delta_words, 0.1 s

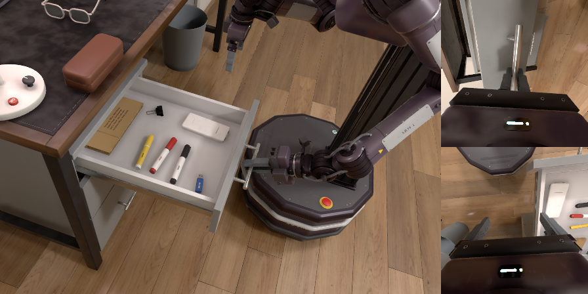R 128 627 898, 0 100 0, -29 0 -96, 110. L 189 778 602, -85 46 26, 44 89 -14, 12. Camera 802, 10 76 64, 99 -13 0

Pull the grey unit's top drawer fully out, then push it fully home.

R right 0 tipaway 0 L right 34 down 1 near 11 tipaway 0 close 12
